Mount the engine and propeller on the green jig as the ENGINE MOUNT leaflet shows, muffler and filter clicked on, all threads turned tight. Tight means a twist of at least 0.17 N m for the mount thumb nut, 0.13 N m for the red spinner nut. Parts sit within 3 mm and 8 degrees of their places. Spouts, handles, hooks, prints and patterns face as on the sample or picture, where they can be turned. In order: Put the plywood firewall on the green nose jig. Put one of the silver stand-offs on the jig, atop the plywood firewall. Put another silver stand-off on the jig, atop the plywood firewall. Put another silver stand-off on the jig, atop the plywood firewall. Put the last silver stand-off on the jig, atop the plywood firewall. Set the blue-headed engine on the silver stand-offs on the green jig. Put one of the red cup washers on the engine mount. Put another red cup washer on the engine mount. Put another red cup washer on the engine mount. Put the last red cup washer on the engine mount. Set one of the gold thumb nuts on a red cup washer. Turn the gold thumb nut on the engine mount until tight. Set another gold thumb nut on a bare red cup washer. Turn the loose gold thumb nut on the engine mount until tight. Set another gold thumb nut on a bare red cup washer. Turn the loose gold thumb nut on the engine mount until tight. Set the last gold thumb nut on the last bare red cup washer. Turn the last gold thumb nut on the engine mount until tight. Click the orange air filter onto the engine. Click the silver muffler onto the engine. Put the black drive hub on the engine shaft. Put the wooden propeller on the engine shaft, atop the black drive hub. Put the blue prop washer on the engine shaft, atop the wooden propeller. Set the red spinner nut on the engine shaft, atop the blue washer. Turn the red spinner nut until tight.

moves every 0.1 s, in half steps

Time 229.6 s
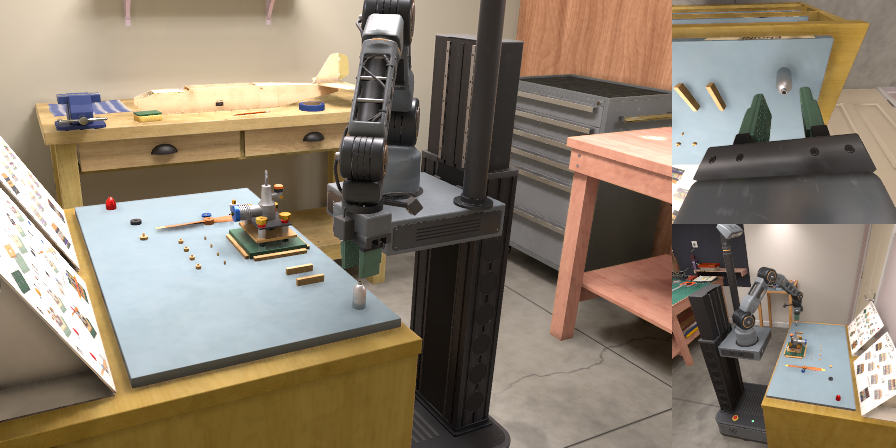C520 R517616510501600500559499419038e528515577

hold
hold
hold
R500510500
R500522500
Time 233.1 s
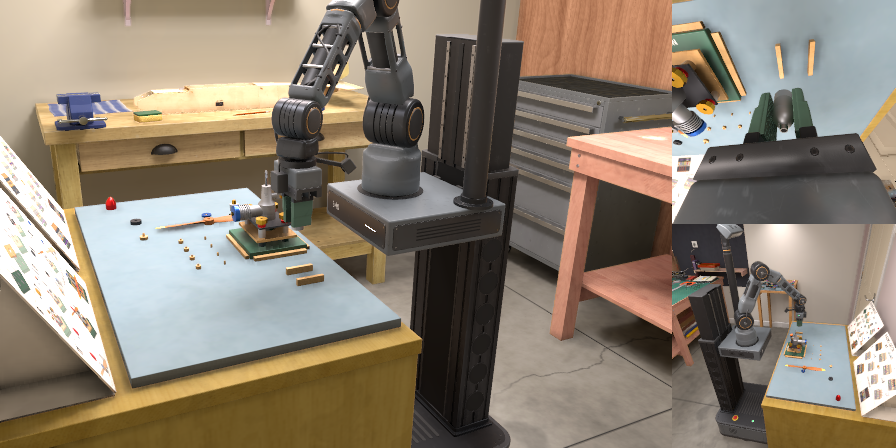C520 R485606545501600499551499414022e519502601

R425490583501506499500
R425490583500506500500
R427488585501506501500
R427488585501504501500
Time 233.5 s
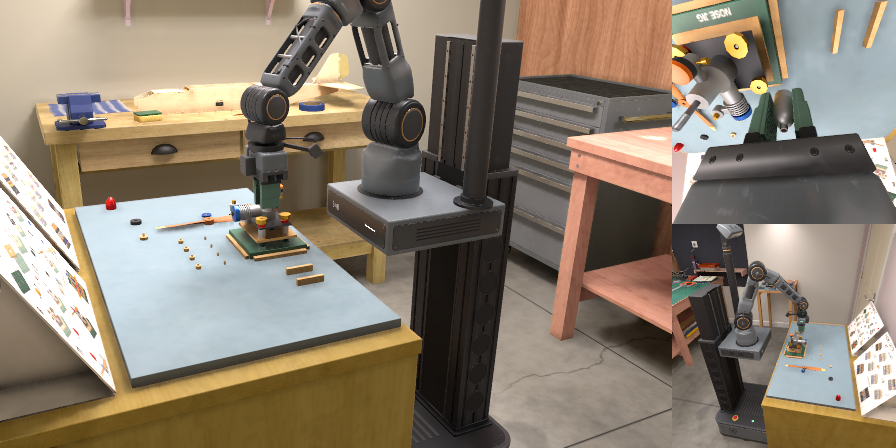C520 R468603563501600499547499412022e516501609

R427488582501504501500
R428490578
R436494569501502501500
R454502550
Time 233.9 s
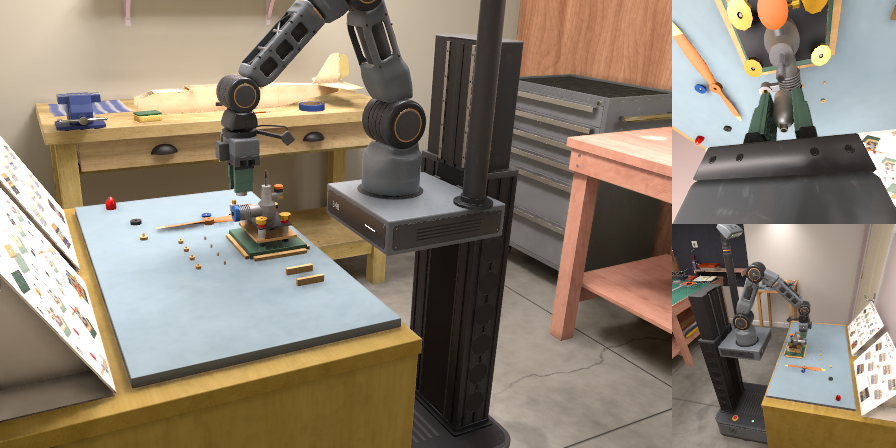C520 R453601579501600499545499411022e512501614

R474508530
R489508512
R497502503
hold
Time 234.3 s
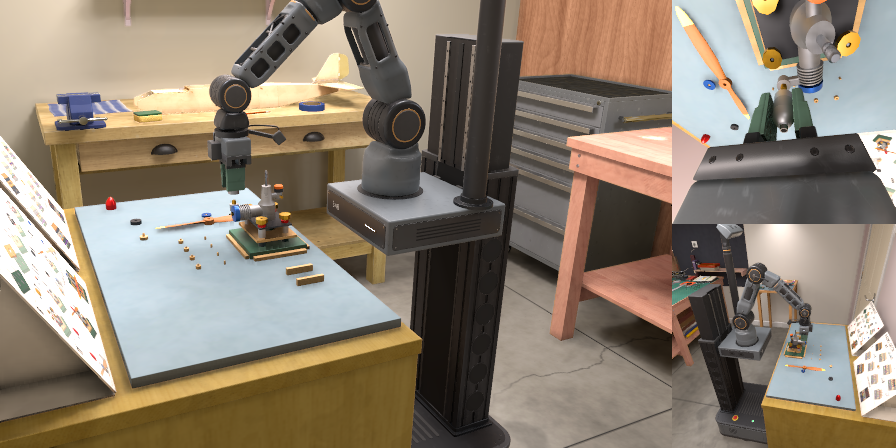C520 R450602583500600500545500411022e510501615

hold
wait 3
R500506500
R499510501
R499512501
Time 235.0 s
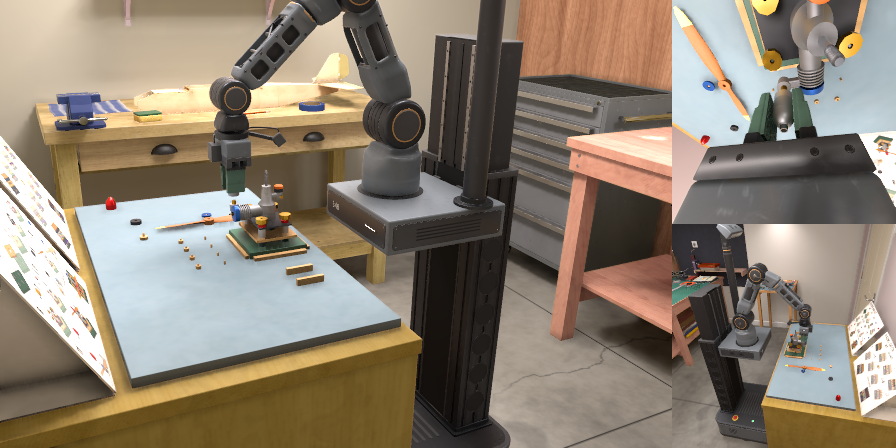C520 R449604583500600500545500411022e509502615

R500512500
R500510500
R500510500
R500510500
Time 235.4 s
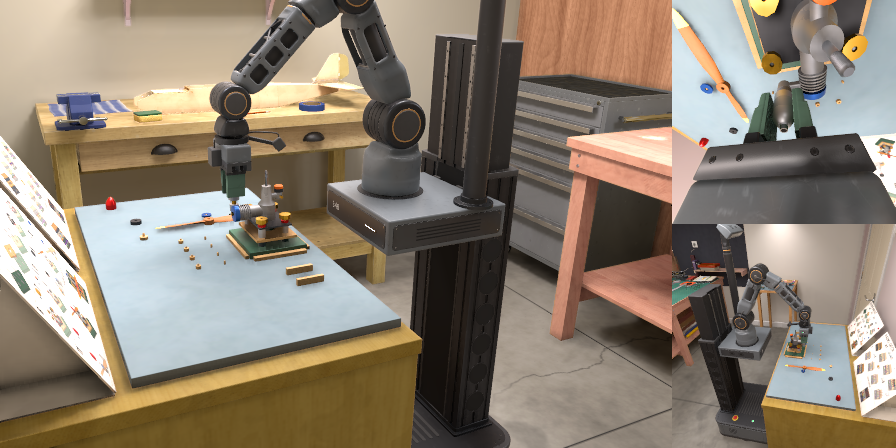C520 R449606583501600500545500411022e508502614

R500508500
R499508499
R500510500
R500508500
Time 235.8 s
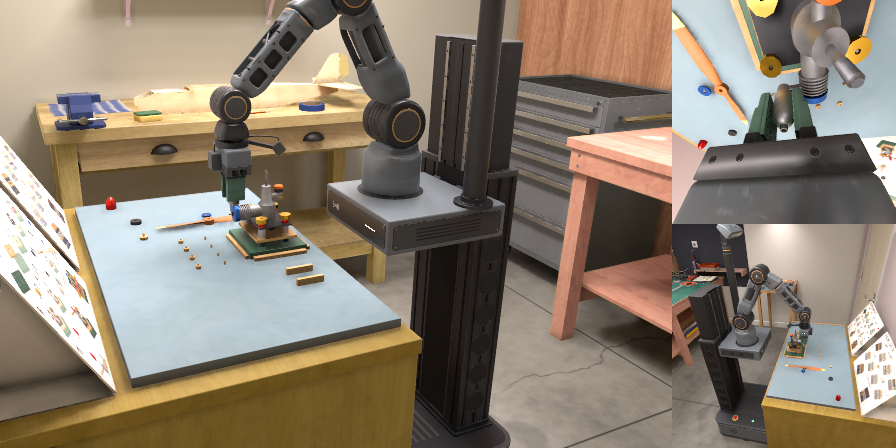C520 R449608583500600500545500411022e507503613

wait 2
R500506500
R500512500
R500518500
R500522500
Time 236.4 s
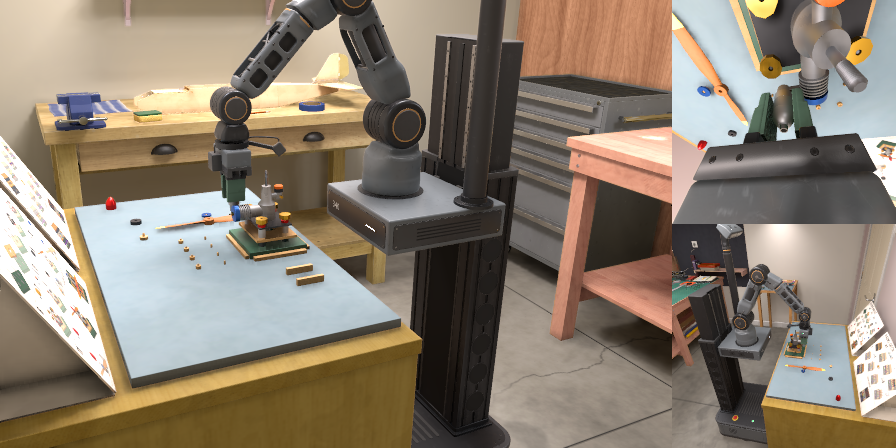C520 R449609583500600500545500411022e506503613

hold
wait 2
R500516500
R500508500
R500502500
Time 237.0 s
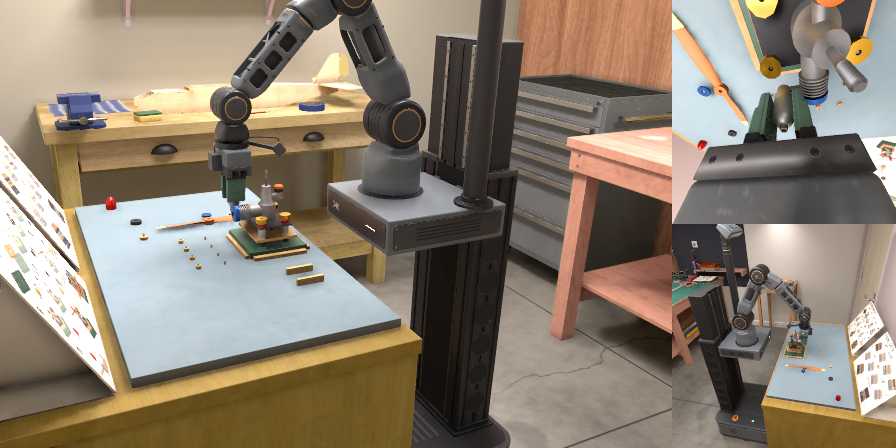C520 R449609583500600500545500411022e506503613

R500498500
R500496500
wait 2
R500496500500500500510
R500496500500500500508
hold
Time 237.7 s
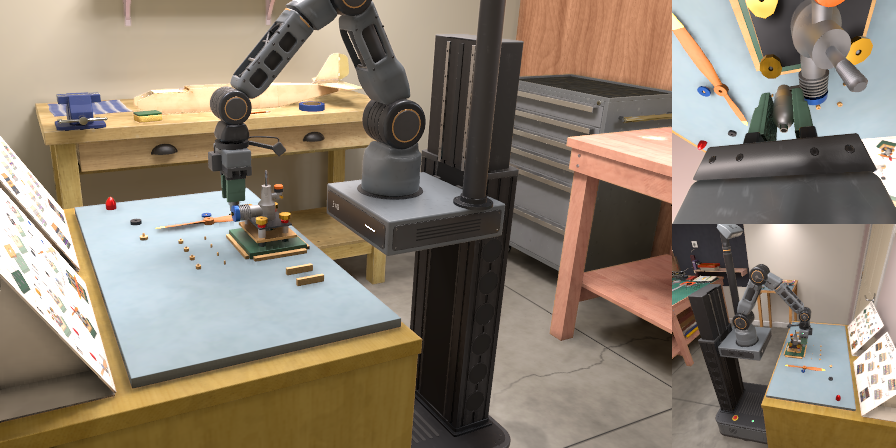C520 R449609583500600500545500411022e506503613

hold
hold
hold
R500494500
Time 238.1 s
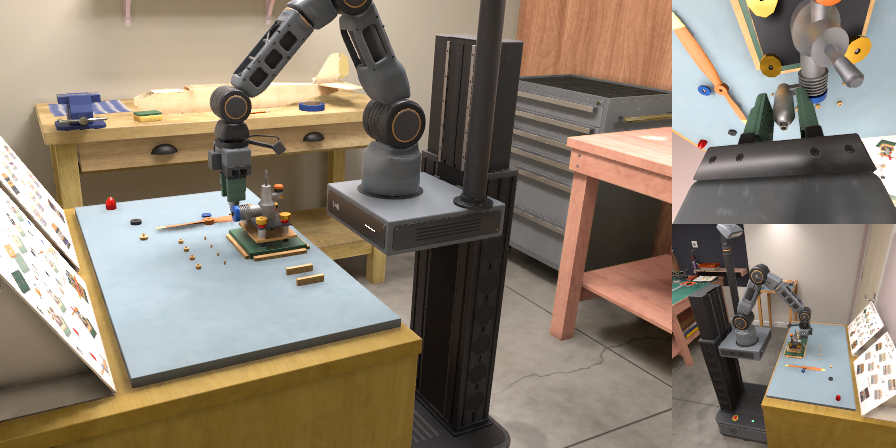C520 R449608583500600500545500411030e507503613

R500484500
R499462501
R497438503501500499500
R483426509501500496500
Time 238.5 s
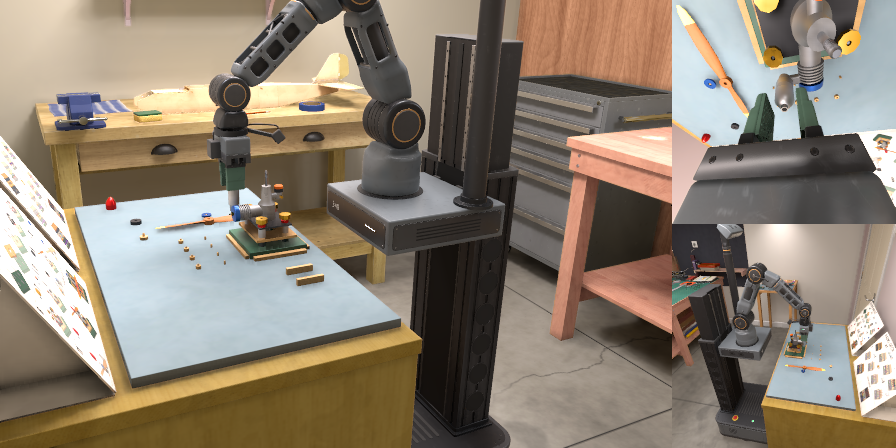C520 R449600583501600500545500411030e511501616

R458432518503500491500
R434462528504500490509
R420504537505500489500
R414534540505500489500
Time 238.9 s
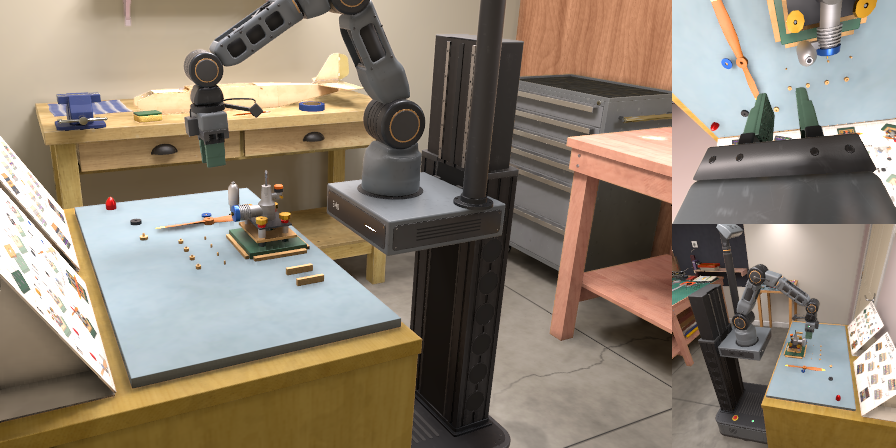C520 R437591589508600503545499411030e503504616

R413546538507500490500
R416548538507500490500
R416548538505500489500
R414548537504500490500
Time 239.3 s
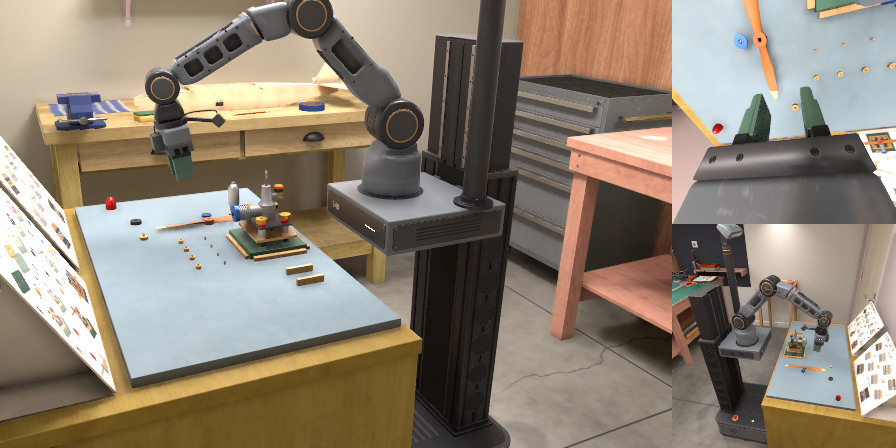C520 R418601597517598507545499411039e484517615

R414548537505500491500
R417550537506500494500
R417554537504500496500
R426558531503500497500
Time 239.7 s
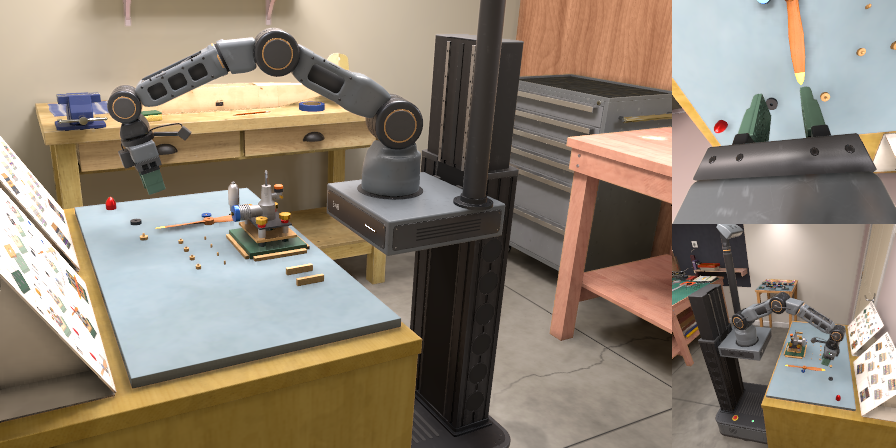C520 R400612605522597510545499410039e468538616

R440564525501500499500
R462558516501500499500
R482544507
R493524502
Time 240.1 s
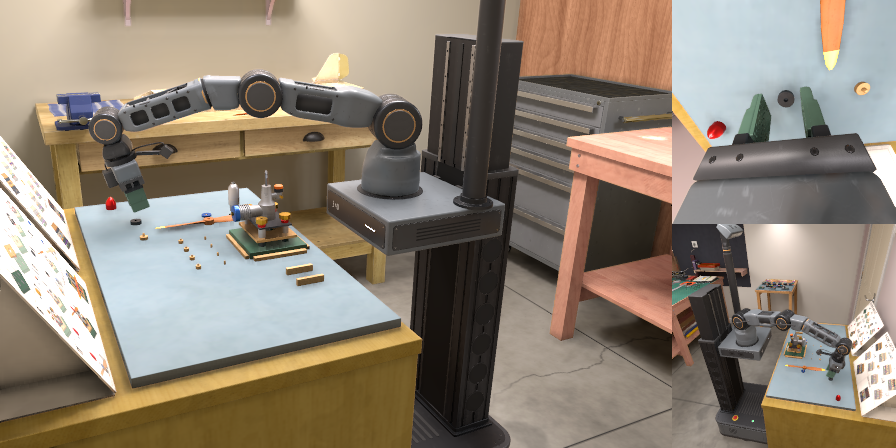C520 R391624609524596511544499410039e461558617

R497510500
hold
hold
hold
hold
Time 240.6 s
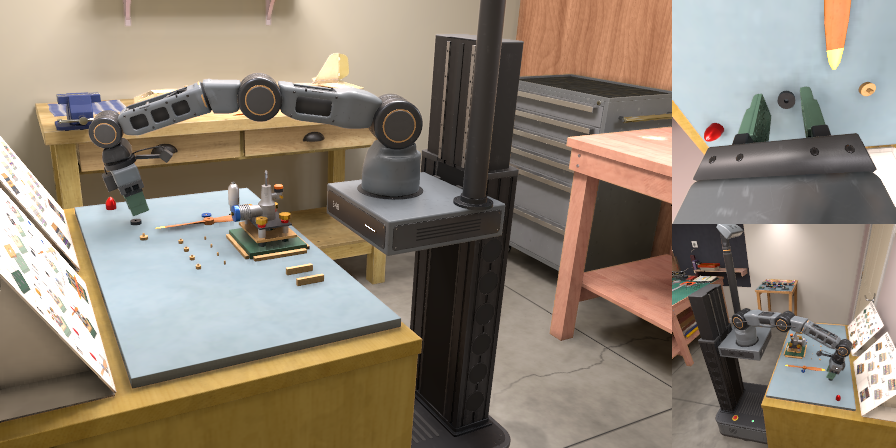C520 R390625609524597511545499410039e461559617

R501508499
R501516499
R500524500
R500526500
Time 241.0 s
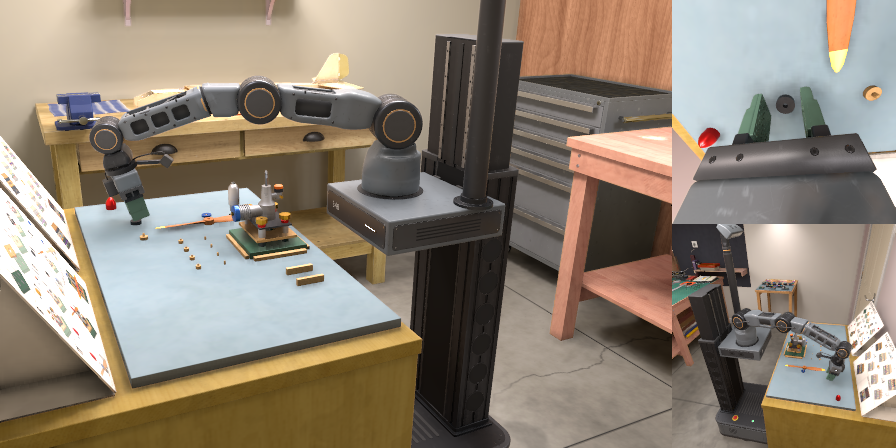C520 R391629608524596511545499410039e460561617

R500522500
R500516500
hold
hold
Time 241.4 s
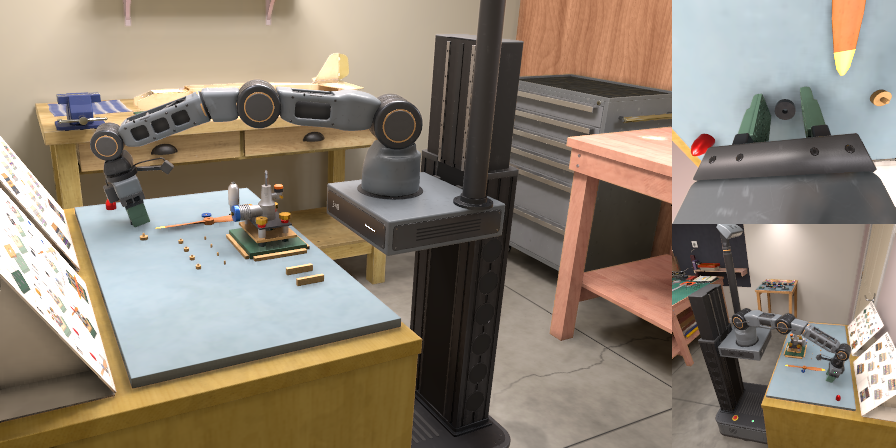C520 R391632608524597511545499410039e460563617

R500500500500500500461
R500500500
hold
hold
hold
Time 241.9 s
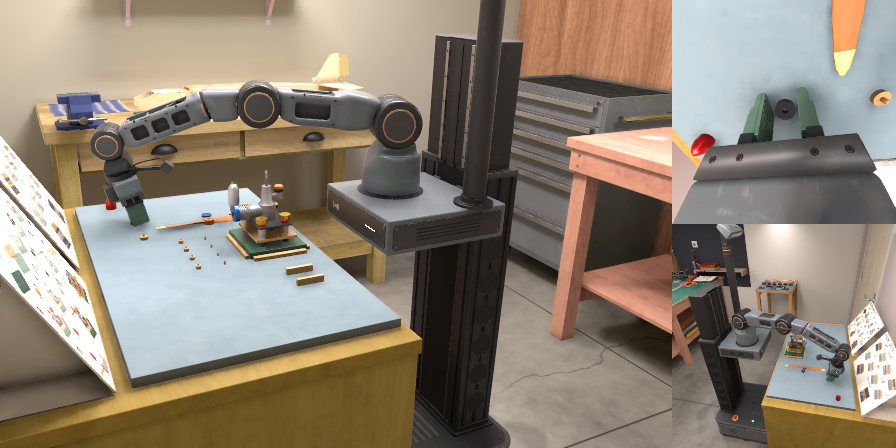C520 R391632608524596511545499410027e460563617

hold
hold
hold
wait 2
R500486500
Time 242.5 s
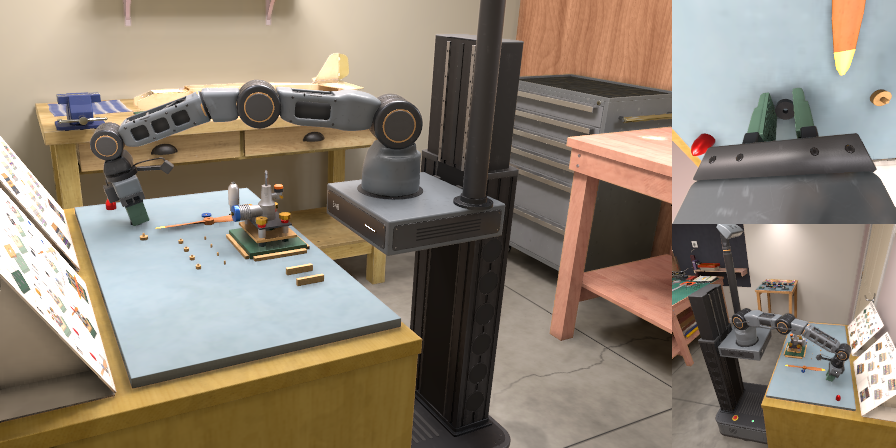C520 R391632608524596511545499410024e460563617

R504470499
R513446496
R525428491500498500500
R548420482500496500500
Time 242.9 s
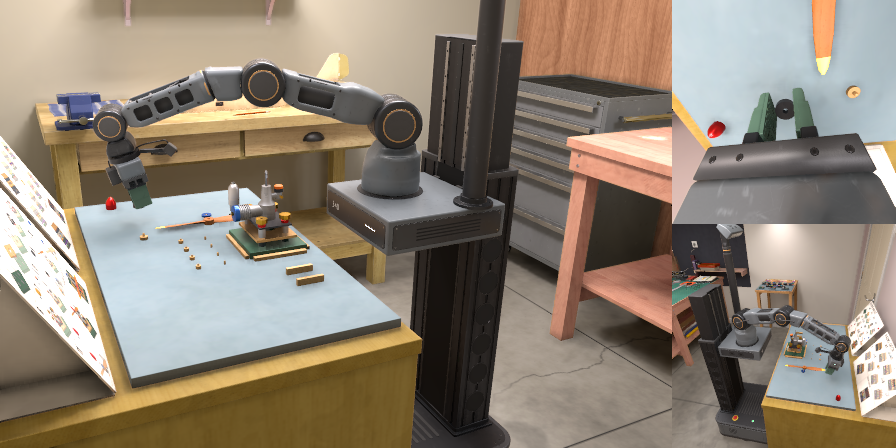C520 R395619607523597511545500411024e463551616

R572428475500494500500
R586442469500494500500
R591454466500494497500
R596460464500492497500
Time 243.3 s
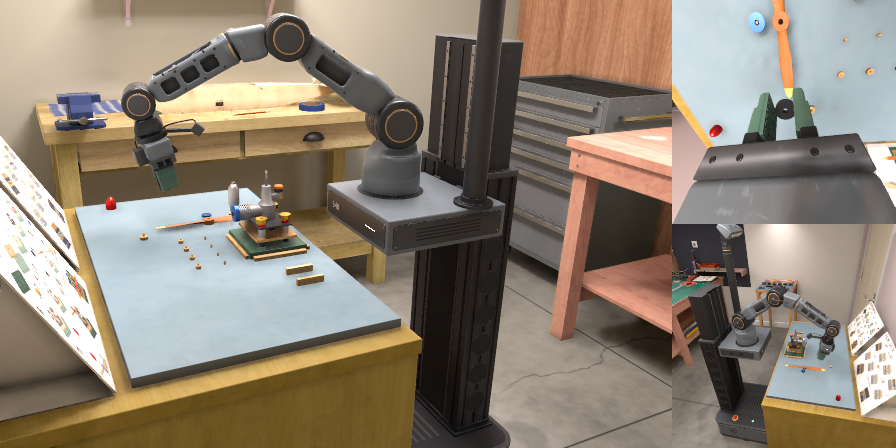C520 R413607600523597513550500413024e475527614

R597462466500492500500
R596462464500492500500
R596462464500492497500
R596462464500492497500
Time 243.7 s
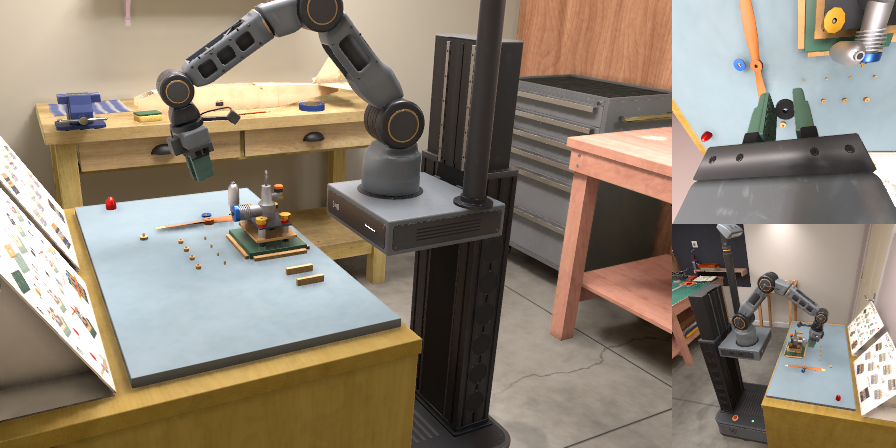C520 R434598593522597514555500417024e492511613

R596462464499492499500
R596462464499494499500
R594462463501496499500
R588466466
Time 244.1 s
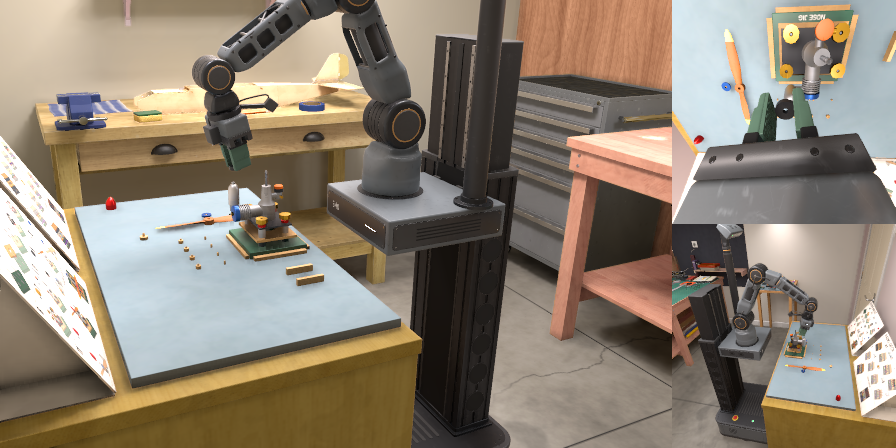C520 R455590586521597515559500419024e508502614

R579472470499498499500
R558486478499498499500
R534498485
R513502493
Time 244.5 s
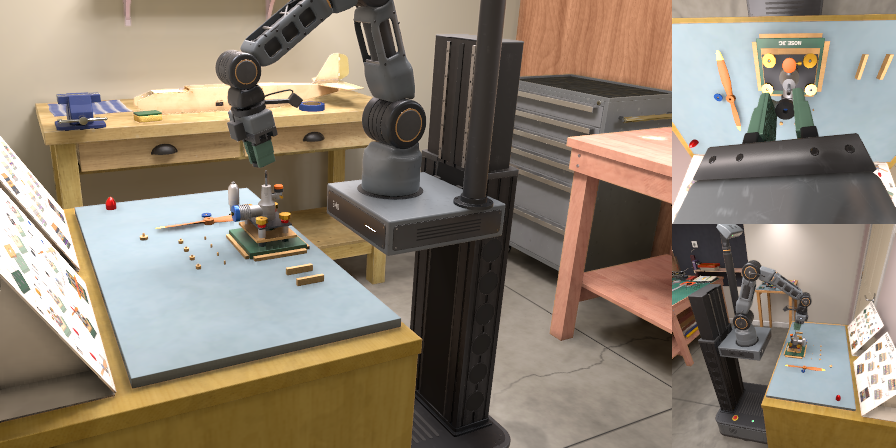C520 R466588582521597515560500420024e517499616

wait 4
R500500500
hold
hold
R507502501
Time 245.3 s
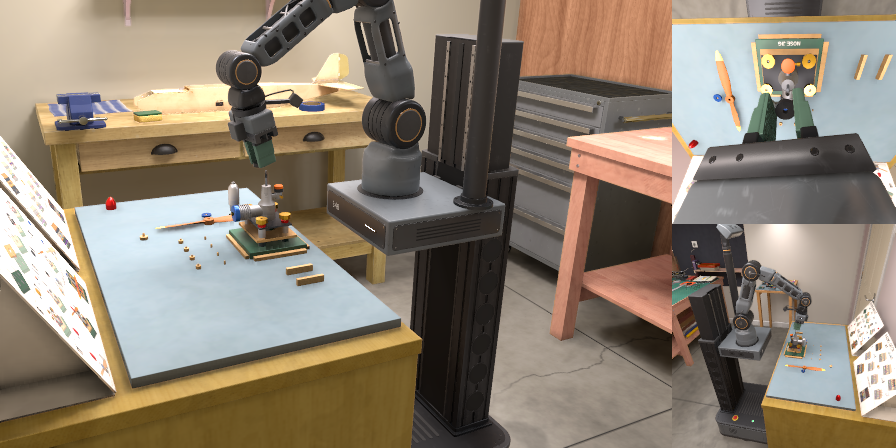C520 R466588582521596515559499420024e518499616

R513504504
R517504505
R514506505
R509508503
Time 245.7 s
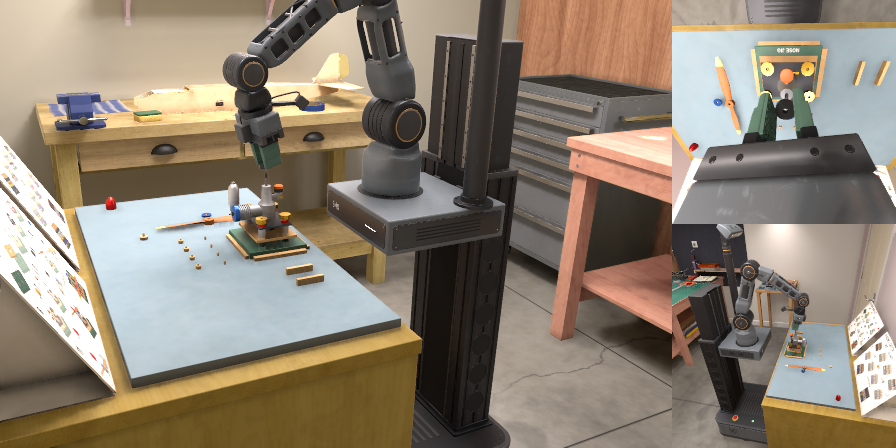C520 R469589583521597515559500420024e519498617

R503510500
R500510500
R500510500
R500518500
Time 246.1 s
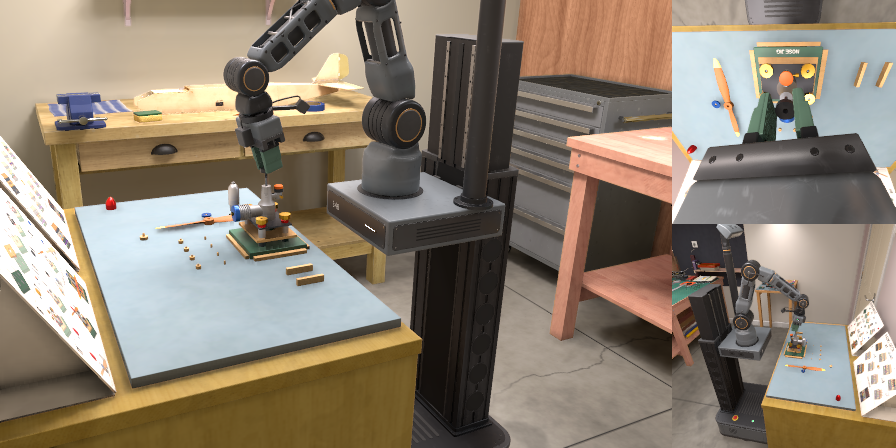C520 R469591583521597515559499420024e519498617

R500526500
R500528500
R500524500
R500520500
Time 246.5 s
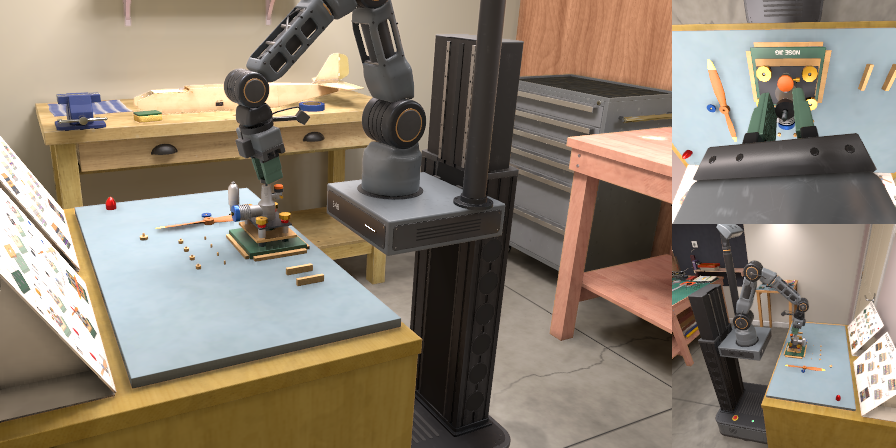C520 R470597583521596515559500420024e516499615

R500516500
hold
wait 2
R500500500500500500510
R500500500500500500509
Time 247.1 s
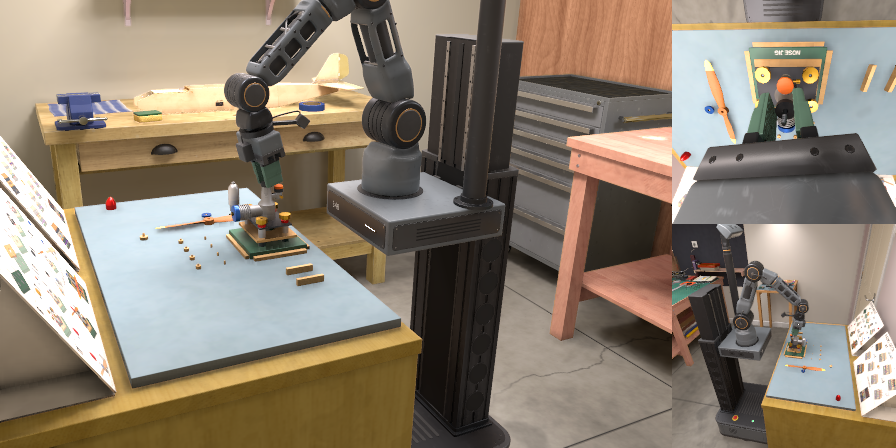C520 R470599583521596515559500420024e515500614

hold
hold
hold
hold
R499492501
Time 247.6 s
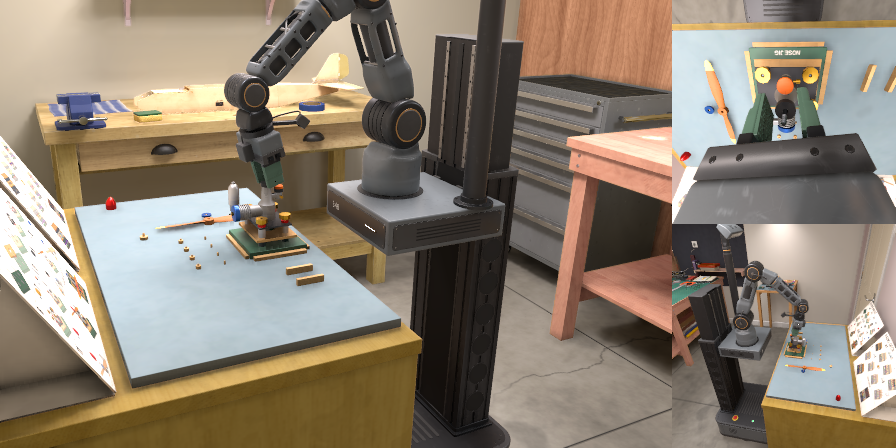C520 R470599583521596515559500420033e515500614

R497480500
R492460503499502501500
R482438510497502503500
R459452525496506507500
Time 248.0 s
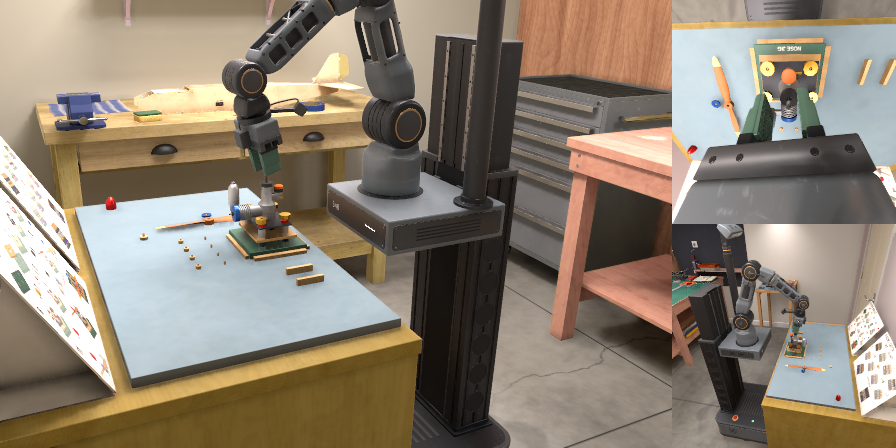C520 R467590584520597514559499419033e519498617

R433498538492510511500
R417540543492510514500
R417560545492510514500
R420566545492510514500
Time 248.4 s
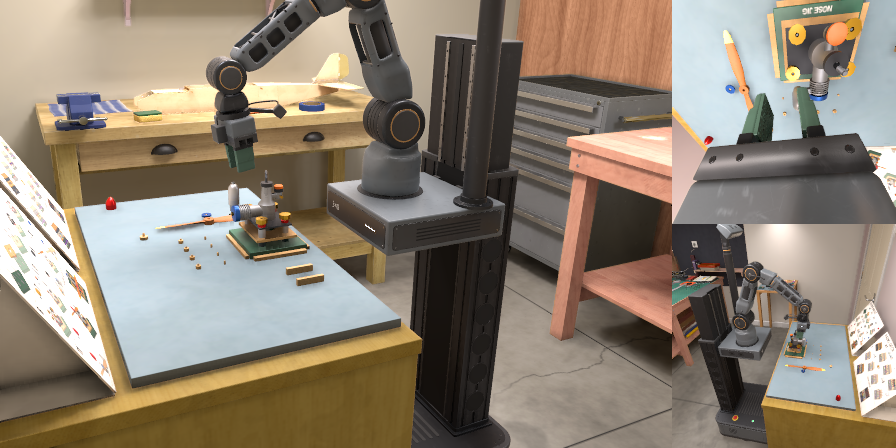C520 R451595593512599507553499415033e511500618

R420568545492510514500
R422570544493510513500
R423572542495508511500
R431572539497506509500
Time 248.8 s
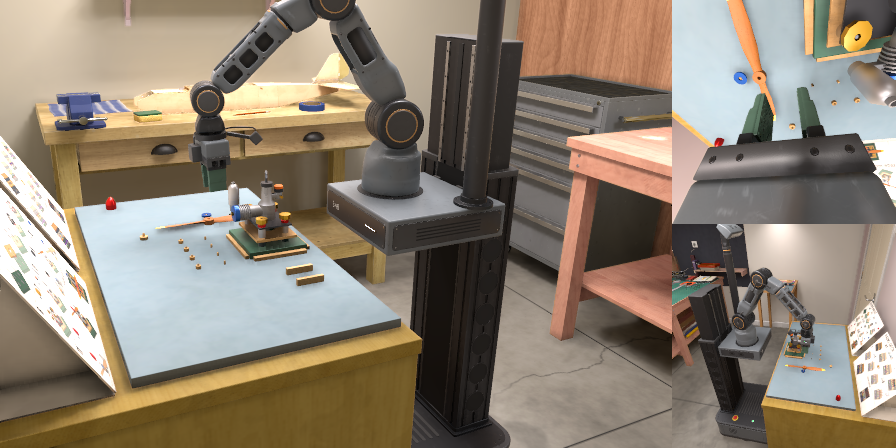C520 R434610602504600500547499412033e497507619

R443576534499504507500
R459566525
R479548513
R492528503
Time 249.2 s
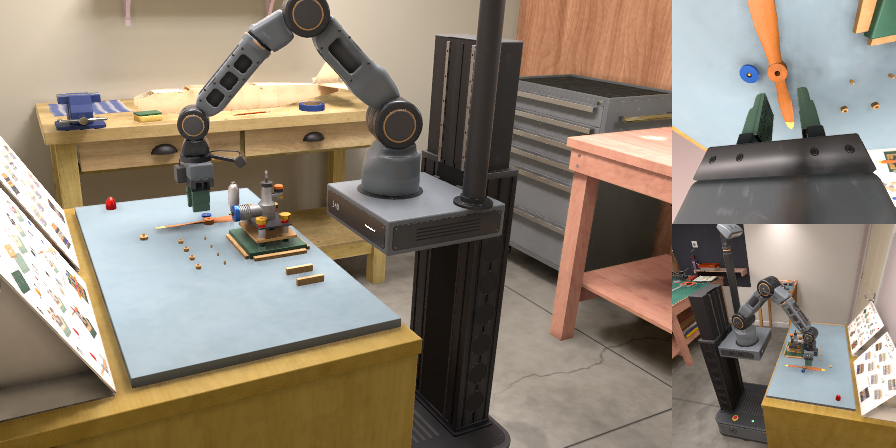C520 R425624607501600500545499411033e485515619

R499512499
hold
hold
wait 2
R501508501499498501500
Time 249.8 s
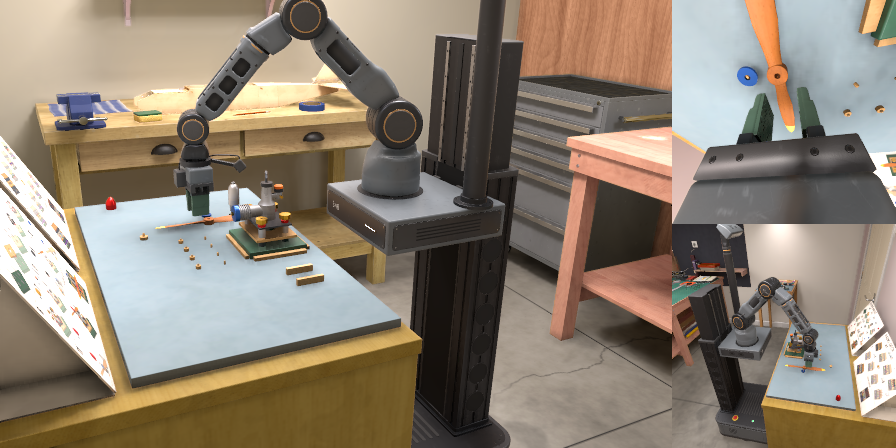C520 R425625607501600500545500411033e484516619

R504518501499496501500
R503526500500496500500
R500530500
R500526500
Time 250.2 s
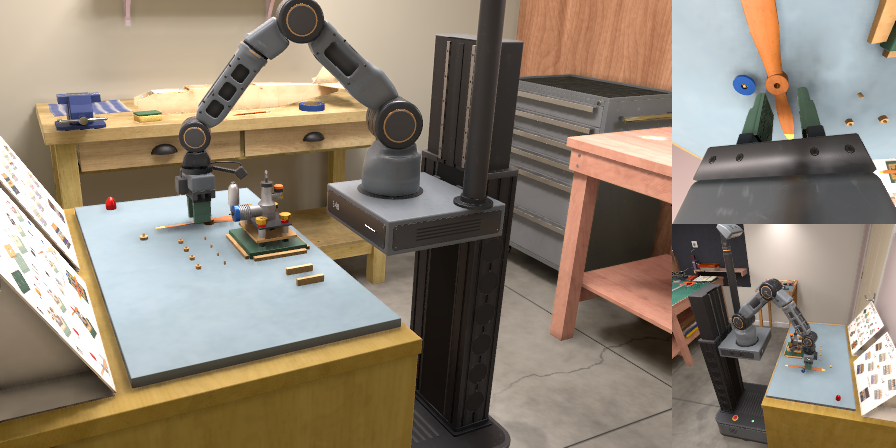C520 R425630607500600499547499412033e482518619

R500518500
R503508497
R506502494
R507500493
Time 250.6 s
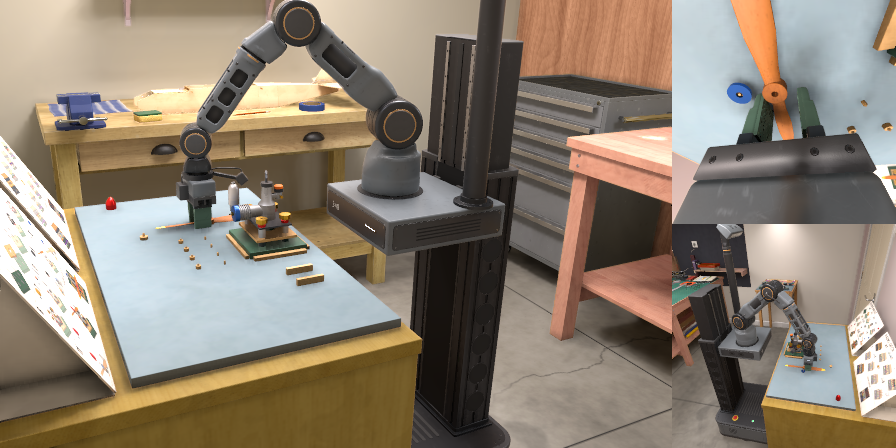C520 R426633607500600499547499412033e481519618

R506498494
R503498500
R503500506
R510500510
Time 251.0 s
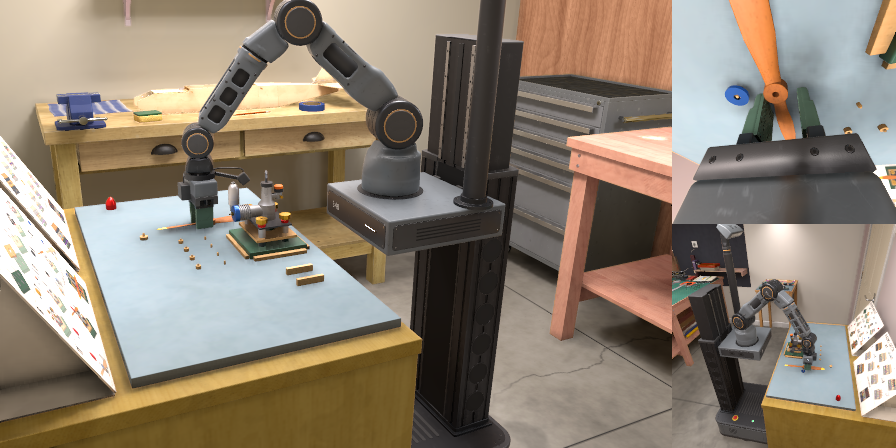C520 R427633607500600500547499412033e482519618

R517500511
R520500511
R519500510
R511500505
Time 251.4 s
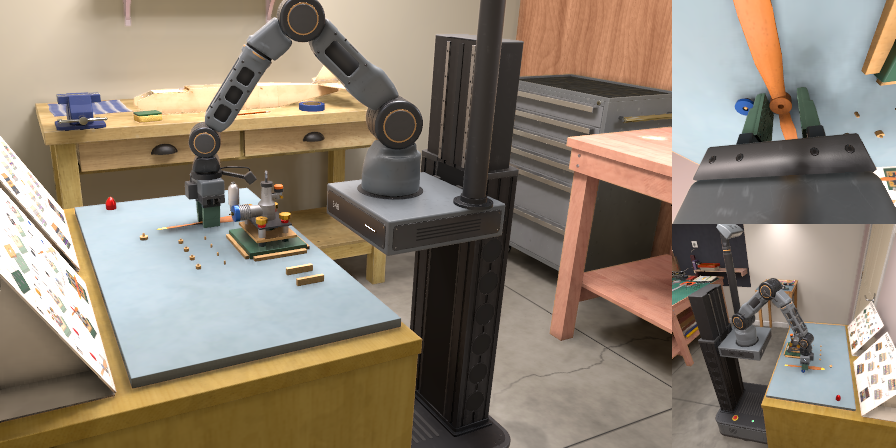C520 R430633609500600499547499412033e483517619

hold
hold
R500500500500500500468
hold
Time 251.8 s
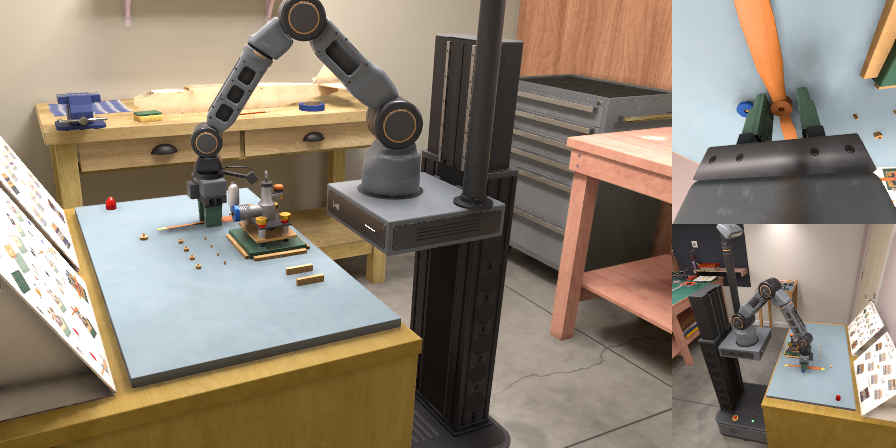C520 R431633609500600499547499412033e484517619

hold
hold
hold
hold
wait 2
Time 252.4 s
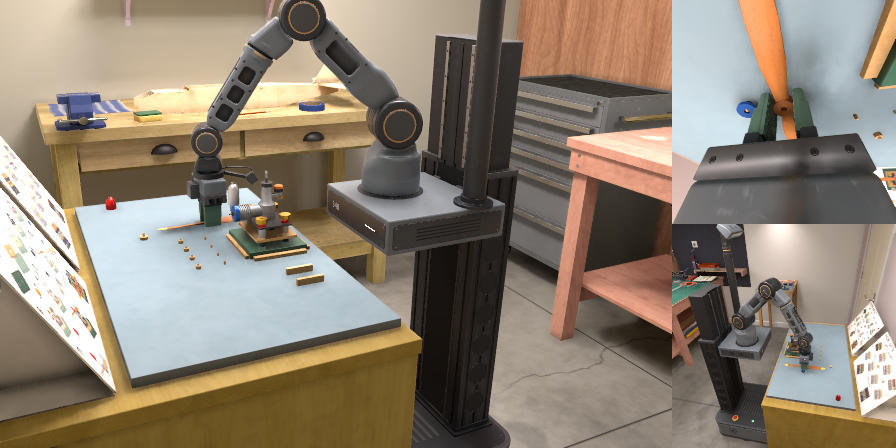C520 R431633609500600499547499412023e484517620

R500486500
R501470499500502500500
R513444493500508500500
R525424485500516500500
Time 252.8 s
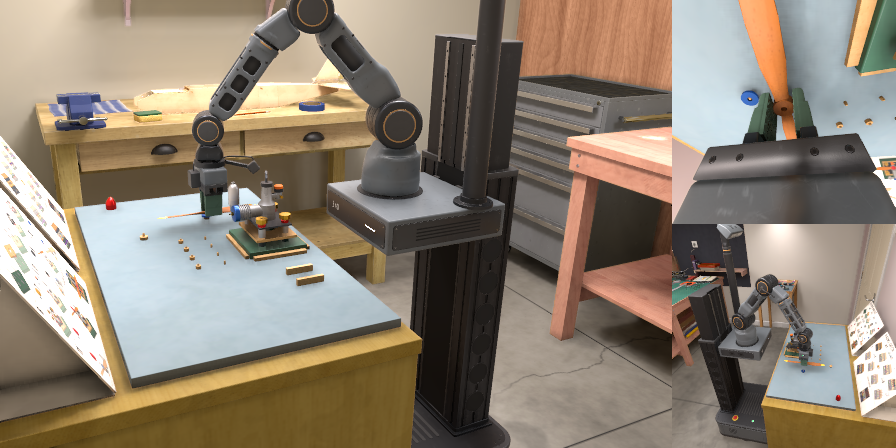C520 R433624608500600499543500410023e488513620

R539414477500530500500
R549412469500544500500
R556414465499558499500
R557420464500568497500
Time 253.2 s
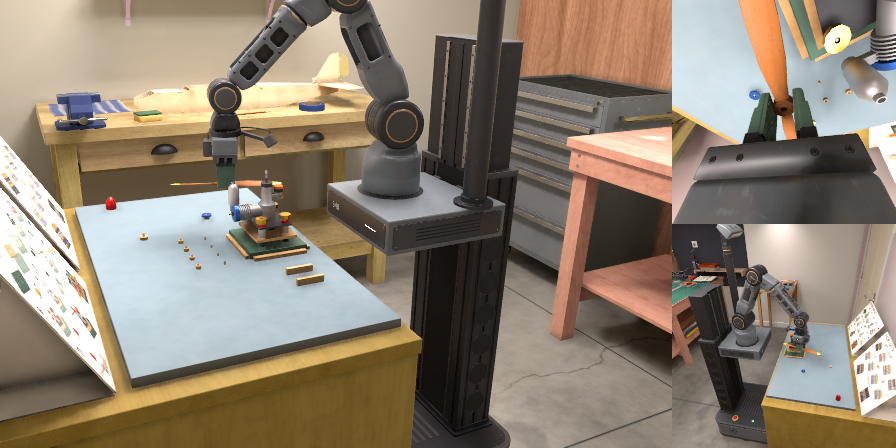C520 R444605602500600499508499400023e505502620

R555426466500576497500
R553430468499578499500
R553430468500578500500
R552430466500578500500
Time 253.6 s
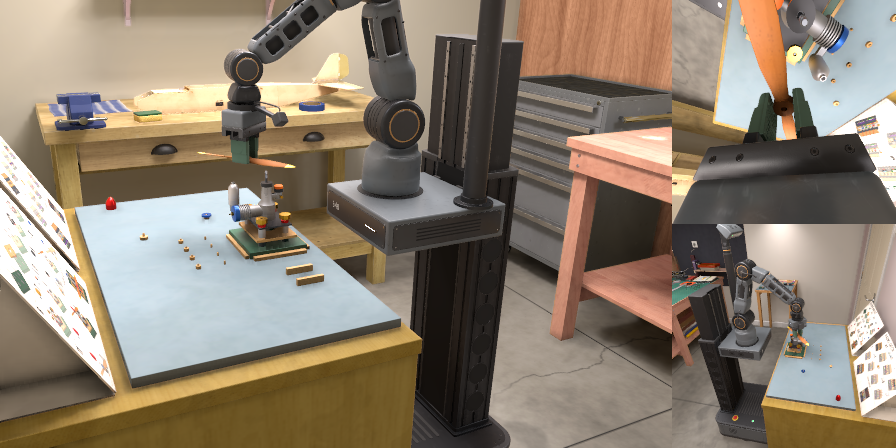C520 R456589595500600500453500412023e522497623

R552436466499578499500
R555448466499576499500
R549490469499566499500
R538532475499550499500
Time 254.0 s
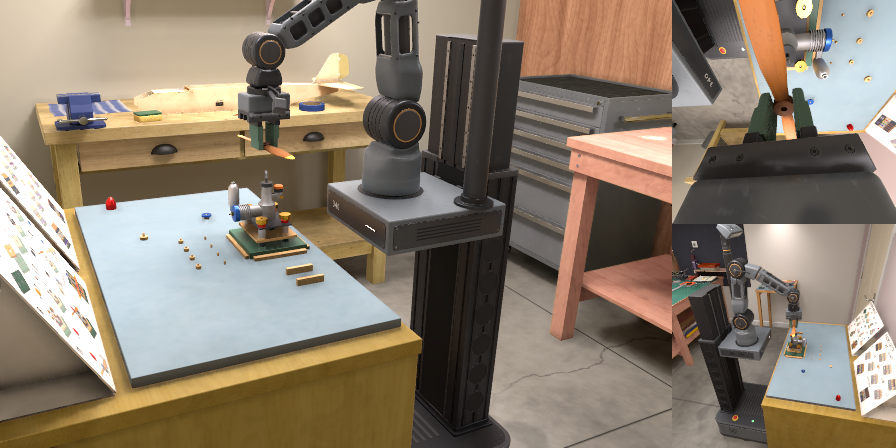C520 R467583588500600499415500447023e533495627

R520544485499530499500
R507534496500512500500
R500518500
R500506500
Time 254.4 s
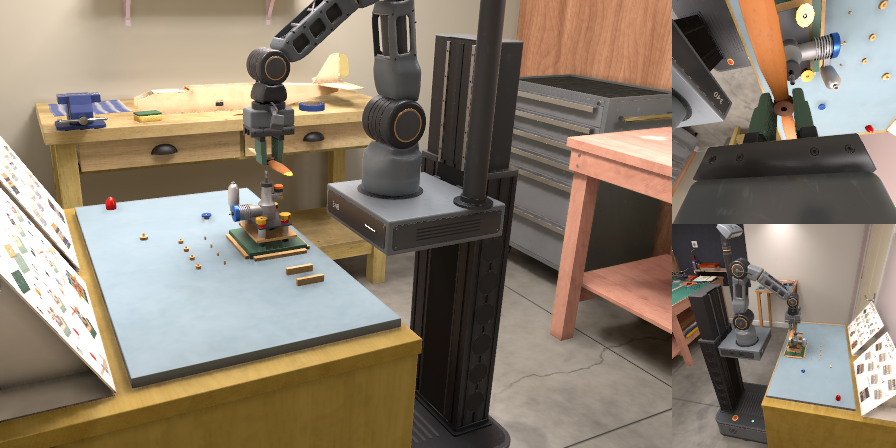C520 R468589587500600500411500455023e531495625

hold
hold
hold
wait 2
R497500489
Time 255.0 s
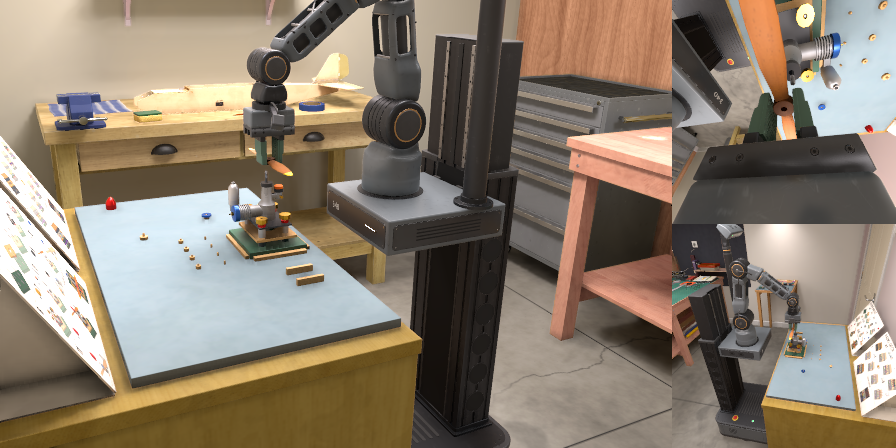C520 R468589587500600500411500455023e531495625

R494502477
R494506475
R495508479
R498508487500502500500
